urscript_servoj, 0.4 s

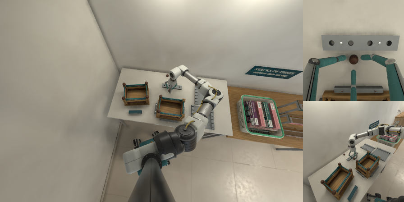R joints 56 63 -69 79 -104 77 -17, 521 -412 36, 0 0 -100, -85 -53 0, 46, tips 0 -30 200, 26 15 200, -25 15 199. Torso joints 453. Base. Camera 34 -31 1133, 36 -12 -92, -34 -94 0
servoj([0.9723, 1.0918, -1.2028, 1.3795, -1.8073, 1.3519, -0.2948])
rq_move(187)
set_thumb([0.000, -0.030, 0.200])
set_index([0.026, 0.015, 0.200])
set_middle([-0.025, 0.015, 0.199])
set_torso([0.453])
set_base([0.000, 0.000, 0.0000])

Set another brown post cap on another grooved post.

servoj([0.9517, 1.0802, -1.2071, 1.3583, -1.8181, 1.3180, -0.2928])
rq_move(203)
set_thumb([0.000, -0.023, 0.200])
set_index([0.021, 0.012, 0.200])
set_middle([-0.021, 0.012, 0.199])
